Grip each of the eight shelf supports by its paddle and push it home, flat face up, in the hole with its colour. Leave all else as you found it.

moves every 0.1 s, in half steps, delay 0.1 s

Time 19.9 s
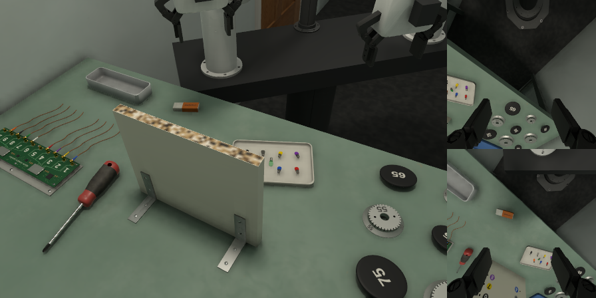C545 R486590422500600500598500520089e525527521 L575598406500600500598500520089e633518494

hold
L498502500500498502500
L492506502503492505500
L482514502511478510500
L468522503518464516500
L453528503526450523500
L441528503535436527500
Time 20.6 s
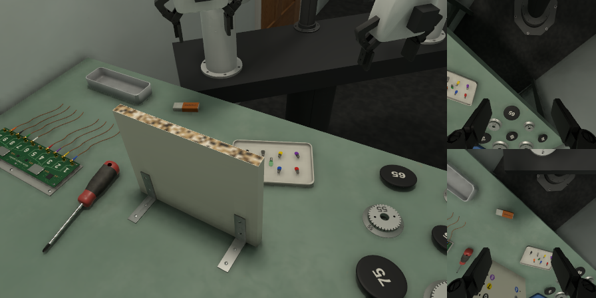C545 R486590422500600500598500520089e525527521 L573600406495600504595503530089e633520491

L430528498544424531500
L424526489553414535500
L417518478564408536500
L416506466572404537500
L421494451580406537500
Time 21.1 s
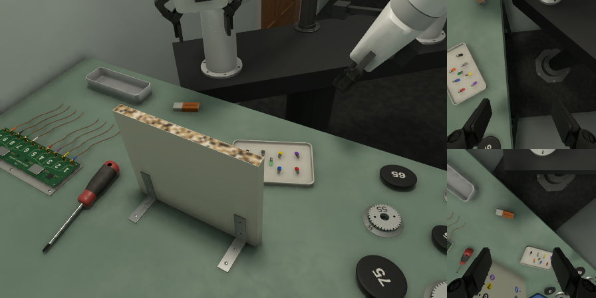C545 R486590422500600500598500520089e525527521 L555606405457586528551498586089e630528479

L431484434587408539500e503556444
L446480420592414540500e504558446
L463474412590422541500e509558451
L480470404586432542500e514556456
L496474402581442541500e515554459
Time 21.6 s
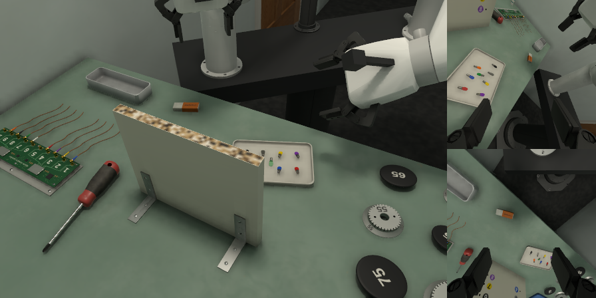C545 R486590422500600500598500520089e525527521 L539603389414544527493437577089e631542466

L508478410573454538500e515548466
L514480421560462535500e513540474
L519484434548470530500e512530481
L514490456534482521500e507520488
L509492475517490512500
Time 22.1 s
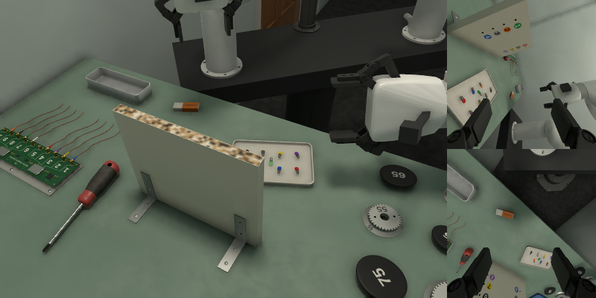C545 R486590422500600500598500520089e525527521 L540598368400506505496403525089e634554458

L504496489
L500500498500498502500
L500502500
hold
hold
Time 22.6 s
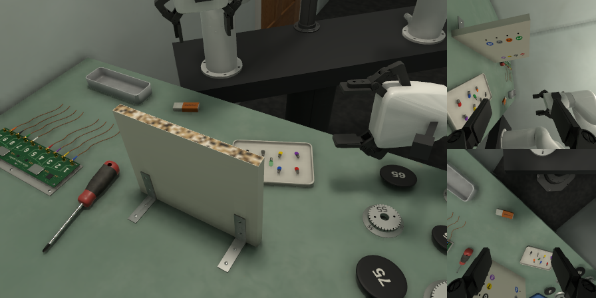C545 R486590422500600500598500520089e525527521 L541597365400500501500402517089e634555457

hold
R506500490498486500460 L500514500500500500460
R511498477496468501460 L500528500500500500460
R519502459494446501460 L500544500502500500460
R525508447493430504460 L500542500500500500460
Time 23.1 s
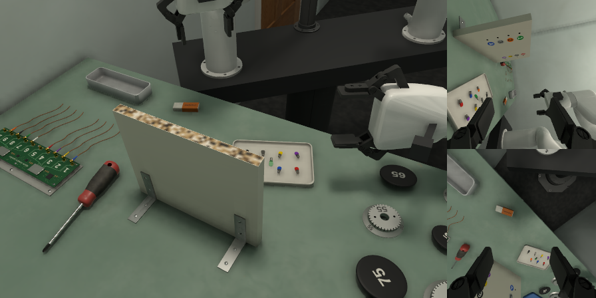C545 R487590420500600499595501530079e524526521 L541599365400500501500402518076e634556456

R531518439489418505460 L500532500500500500460
R534524435489410507471 L500526500500500500461
R534532435490410509500 L500512500
R535534432488410511500
R536538436488410511500
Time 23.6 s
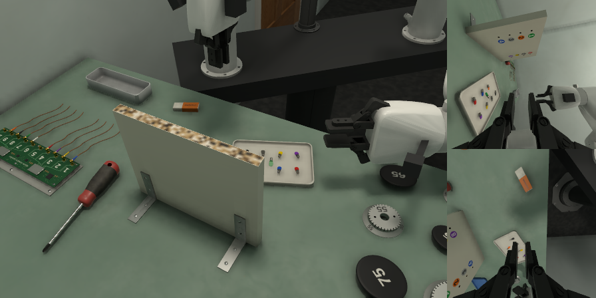C545 R493593407499600492560507580012e512518515 L541606365400500501500402517022e634561455

R536540434489410513500
R536544436489410515500
R537544438488410517500
R538548442488410519500
R540550443489410521500
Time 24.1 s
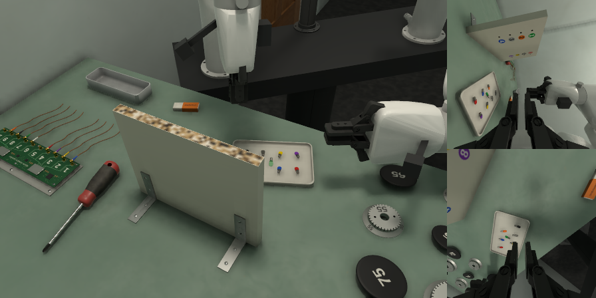C545 R502604389498598482478517596012e501512501 L541607365400500501500401517010e634560455

R541552445489410523500
R540554450489412523500
R537554454489416523500
R534554461491424523500
R527546473492436520500
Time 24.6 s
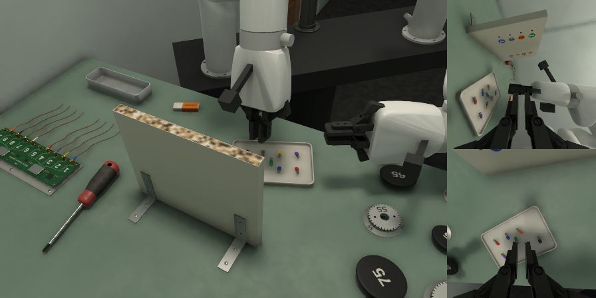C545 R512617376497596472415512552012e495511483 L541607365400500501500402517010e634560455

R519540483494448518500
R510528491495464514500
R505522495496476509500
R501512498
R500508500
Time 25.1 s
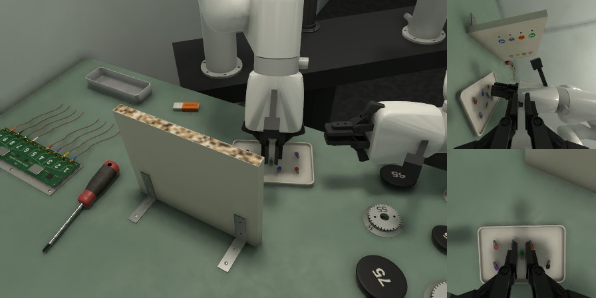C545 R516626372496594466401500513012e491512472 L541607365400500501500402517010e634560455

hold
hold
hold
hold
hold
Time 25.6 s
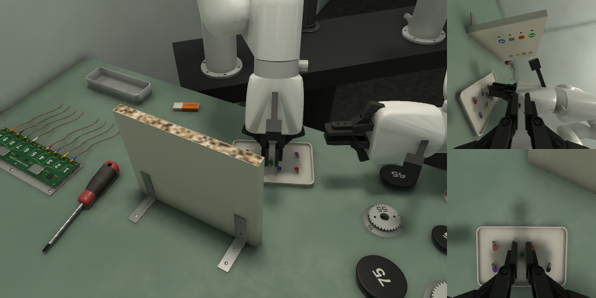C545 R516627372496594466401500512012e491512471 L541607365400500501500402517010e634560455

hold
R499506502
R497510507
R497512507
R499506502
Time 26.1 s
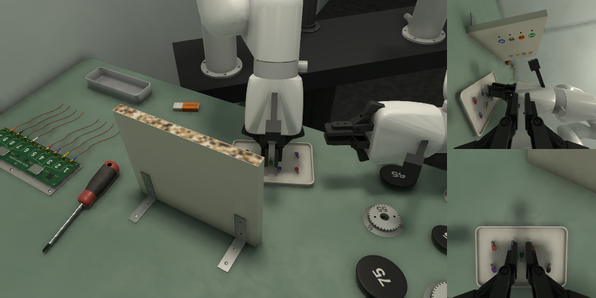C545 R516628372496594466401500512012e490513471 L541607365400500501500401517010e634560455

R500508498
R500512500
R502512500
R500510500
hold
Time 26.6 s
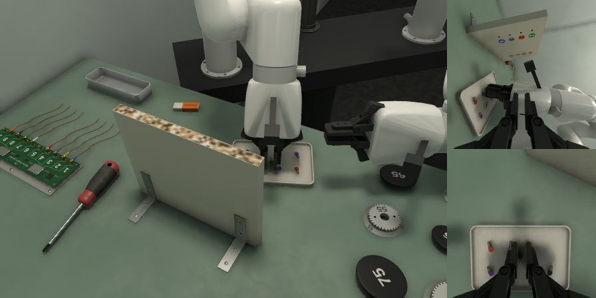C545 R516631372496594466401500512012e490513469 L541607365400500501500402517010e634560455

hold
hold
R500502502
R500500502
hold
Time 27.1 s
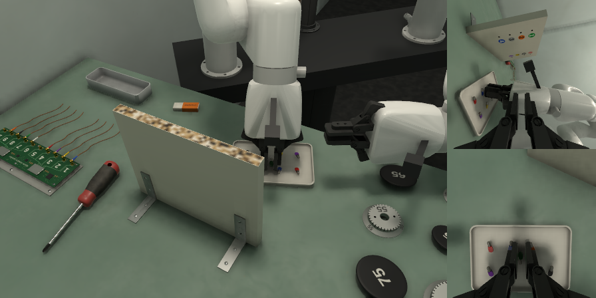C545 R516631372496594466401500512012e490513468 L541607365400500501500402517010e634560455

hold
hold
hold
hold
hold
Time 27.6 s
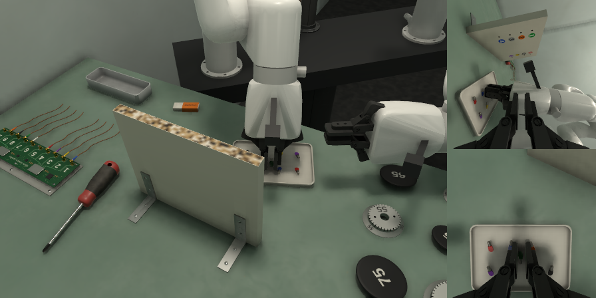C545 R516631372496594466401500512012e490513468 L541607365400500501500402517010e634560455

R500500500500500500488
hold
hold
hold
R500496500
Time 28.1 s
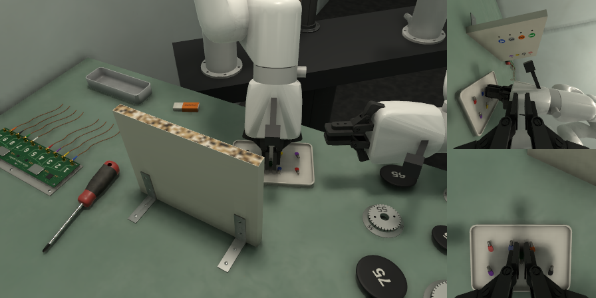C545 R516631372496594466401500512007e490513468 L541607365400500501500402517010e634560455

R500486500
R497478507504500499500
R494476518514500497500
R493476530522492499500
R500470535525476502500
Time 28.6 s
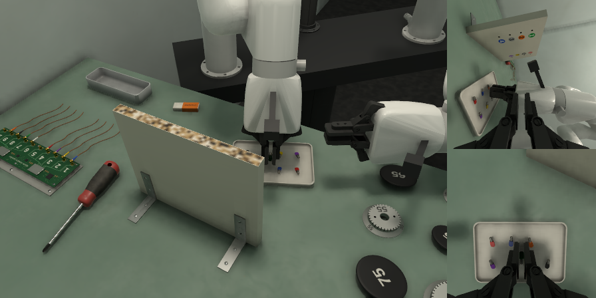C545 R516628374497595469401500512007e491512473 L541607365400500501500402517010e634560455

R510468535524452507500
R515472527521430510500
R517478521517414510500
R518478516514408509500
R520480514512408507500
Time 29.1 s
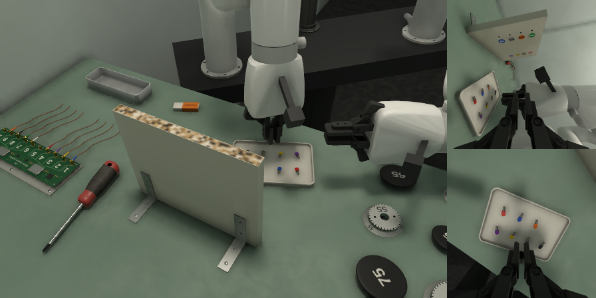C545 R518621381500599487406496467007e494511479 L541607365400500501500402517010e634560455

R522478513512408506500
R521480511511408504500
R521480510513408501500
R521482510512408499500
R521480510512408497500
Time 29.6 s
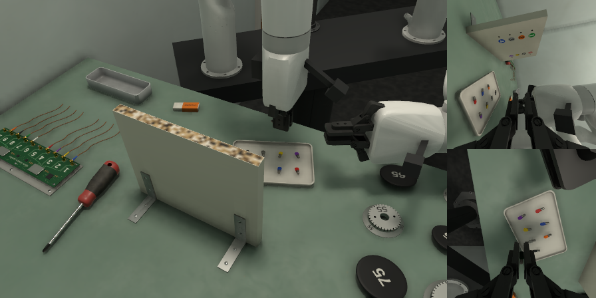C545 R522616384502600496452498412007e494511479 L541607365400500501500402517010e634560455

R520480506509408494500
R519482504510408491500
R515484503510410491500
R516484500510408489500
R514486499507408486500
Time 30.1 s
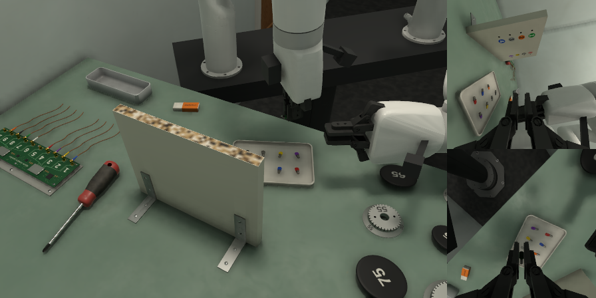C545 R528611386505599509537507407007e493512475 L541607365400500501500402517010e634560455

R513486495507408484500
R511488493508408482500e483510463
R510488489508410482500e479512456
R509488486510414479500
R516486480511422477500
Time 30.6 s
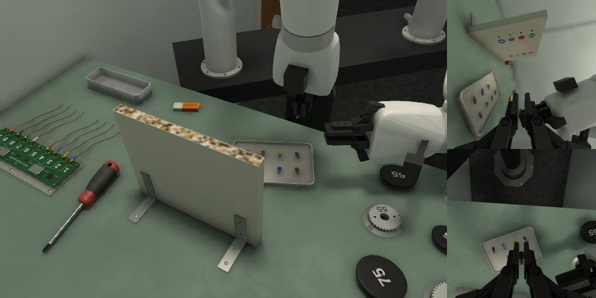C545 R531608385507598520593501462007e490513468 L541607365400500501500401517010e634560455

R522488472516442480500
R531490464520470487500
R533492466521490495500
R523496474518498498500
R511500485
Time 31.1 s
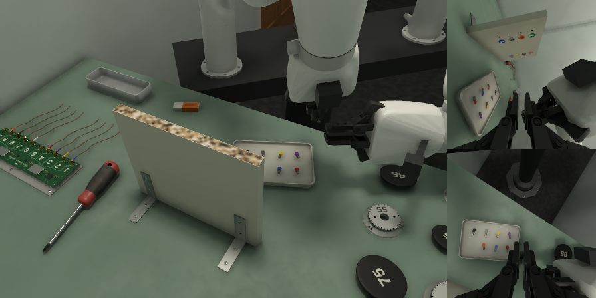C545 R537604378510593536599489502007e486522449 L541607365400500501500401517010e634560455

R504500493504502499500
L500500500
hold
hold
R500500502
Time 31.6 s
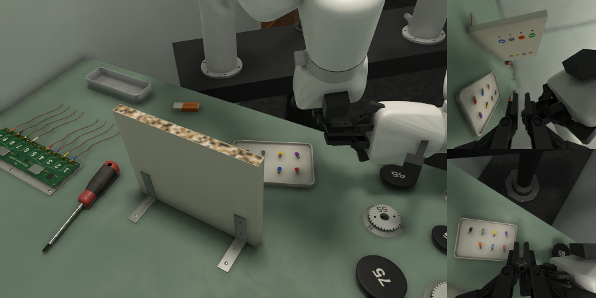C545 R538604376511591540599488501007e486526444 L541607365400500501500401517010e634560455

L500500500
hold
hold
R503500495500498500500
R507502488499496502500
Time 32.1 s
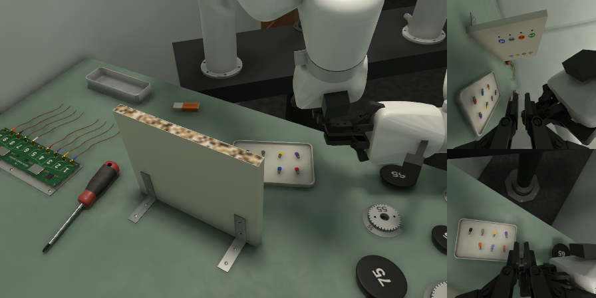C545 R538604376511591540599488501007e486526444 L541607365400500501500402517010e634561455

R507502486
R503500487
R498496490
R501498494
hold
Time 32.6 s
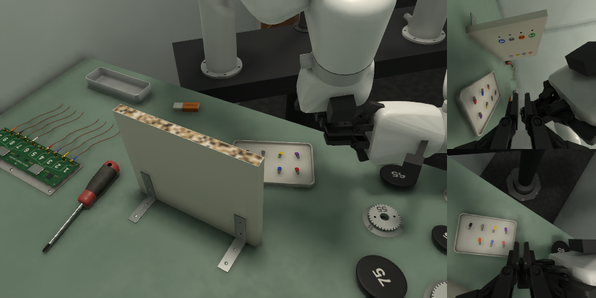C545 R539604373509591540599489503007e487528442 L541607365400500501500401517010e634561455

hold
hold
R500500500 L498500500500500500490
hold
hold
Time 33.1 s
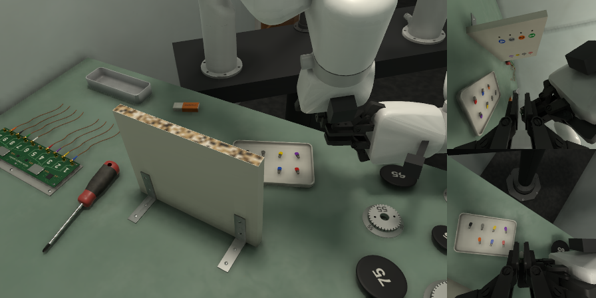C545 R539604373509591540599489503007e487528441 L541607365400500501500402517010e634561455

hold
R500500500500500498510
R500500502491500498506
R501502504481502498500
R503500505471504499500
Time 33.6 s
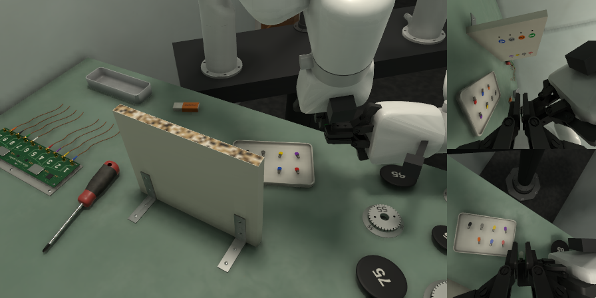C545 R539604373510592538599488503013e487527443 L541607365400500501500401517004e634561455

R501504504465504500500
R499504504461506499500
R499504506459506499500
R499504504459506499500
R499506504461504499500
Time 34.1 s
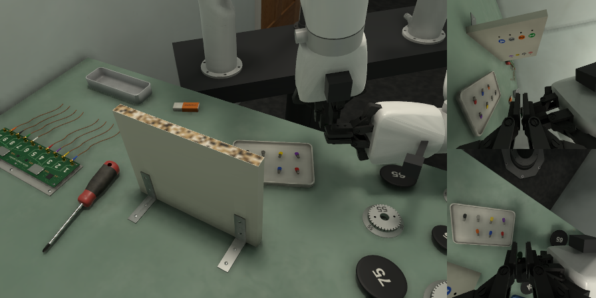C545 R540605374511599510599489502013e489516461 L541607365400500501500402517004e634561455

R499508504460506497500
R499506504458506497500
R501506504458506497500
R499506502459506499500
R499508502461506499500
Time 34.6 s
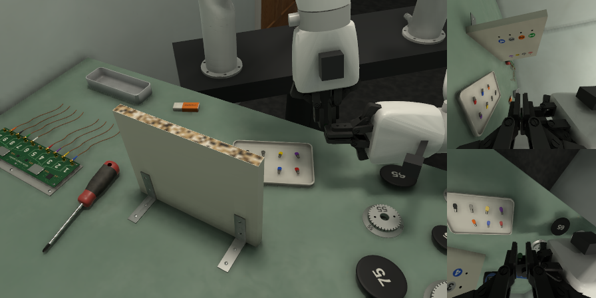C545 R540606375512596476599488502013e496511481 L541607365400500501500402517004e634561455

R500506502459504499500
R500506500461504499500
R500506502467504498500
R502504500475504498500
R500504502484502500500
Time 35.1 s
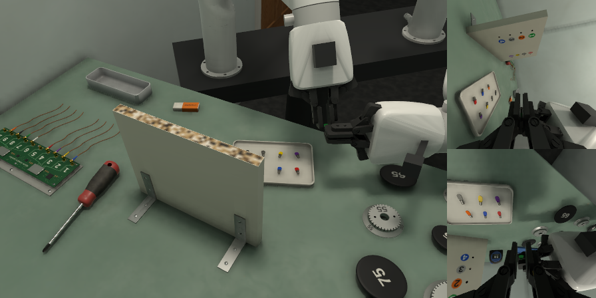C545 R540608375510584446599488501013e501511490 L541607365400500501500402517004e634561455

R500502500492500500500
hold
L500500500
hold
hold
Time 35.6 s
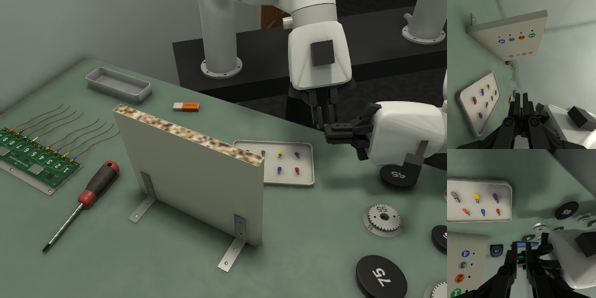C545 R540608375510579440599488501013e504511491 L541607365400500501500402517004e634561455

R500500500500500500487
hold
hold
hold
hold
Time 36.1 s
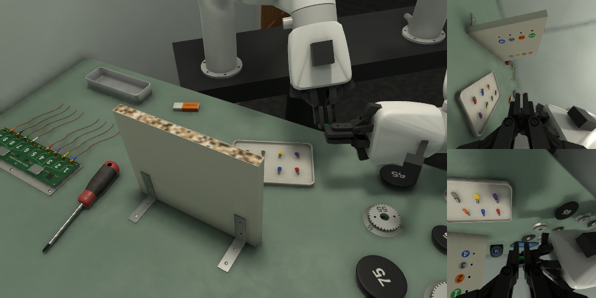C545 R540608375510579440599488501007e504511491 L541607365400500501500402517004e634560455

hold
L500500500500500500510
L500500500500500500504
R494500501
R481500507
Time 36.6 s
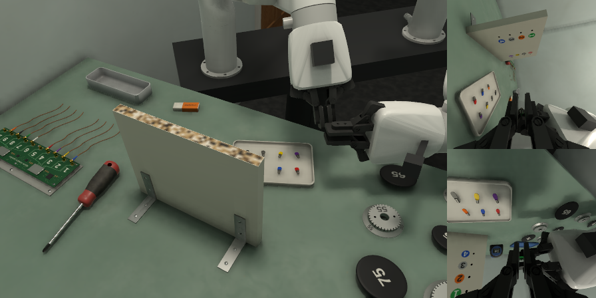C545 R540608375510579440599488501007e504511491 L541607365400500501500402517016e634561455

R466498506502504500500
R457492500504512501500
R448480481507522503500e508502517
R436468466512530506500e514504507
R428460449514534505500e512502489
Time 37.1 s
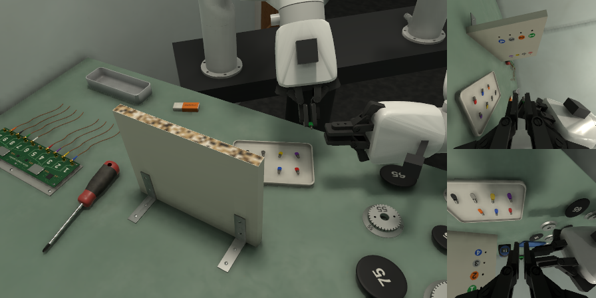C545 R533607376507580441599488496007e503511494 L541607365400500501500402517010e634561455

R431458440516536507500
R439462434516536507500
R446464428514536505500
R454474435512532506500
R462478441509526504500
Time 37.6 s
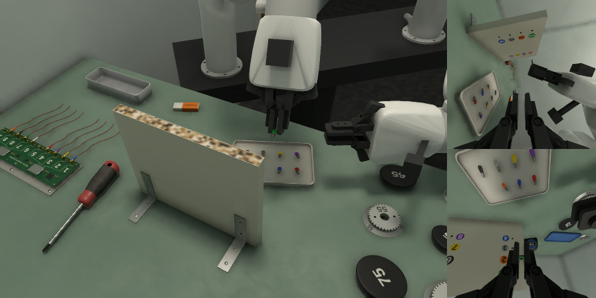C545 R517598362488587452594495466007e500511484 L541607365400500501500402517010e634560455

R473484455505518503500
R483492469504512501500
R492500481502508501500
R495500489
R497502495
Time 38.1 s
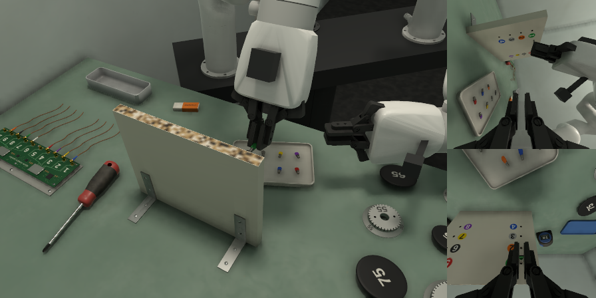C545 R509594350478589461587499450007e484513469 L541607365400500501500402517010e634560455

R500500498
hold
hold
hold
hold
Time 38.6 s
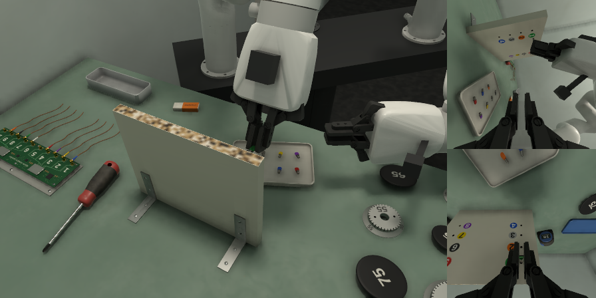C545 R508594349477589461586500449007e483514468 L541607365400500501500402517010e634561455

hold
hold
R497500495500498498500
R492498492499498496500
R486500485497498495500
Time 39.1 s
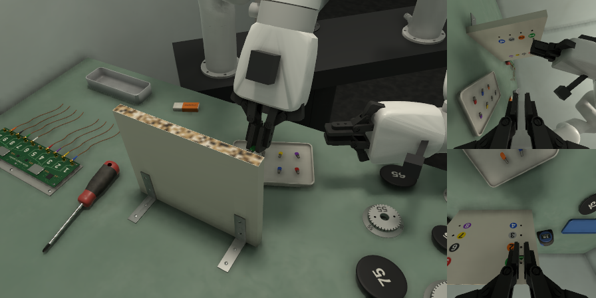C545 R508594349477589461586499449007e483514468 L541607365400500501500402517010e634561455

R488500482497498495500
R492502483
R492500485
R498498490
R496500493
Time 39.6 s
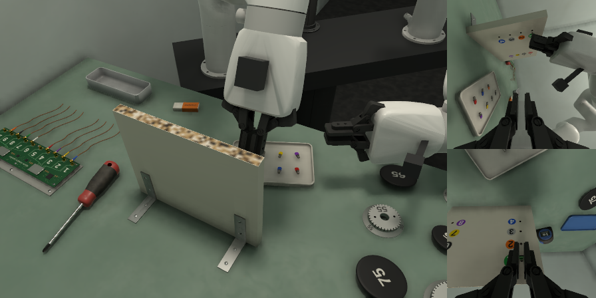C545 R506594345481589459587496451007e480515466 L541607365400500501500402517010e634560455

R494500493
R494500493
R497500495
hold
hold
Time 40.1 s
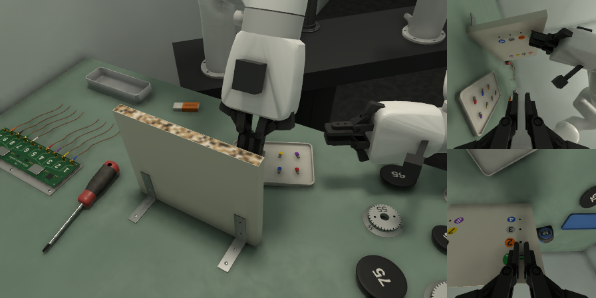C545 R505594344481589459587496451007e479515464 L541607365400500501500402517010e634561455

hold
R497500497
R494500493
R493500489
R493500489
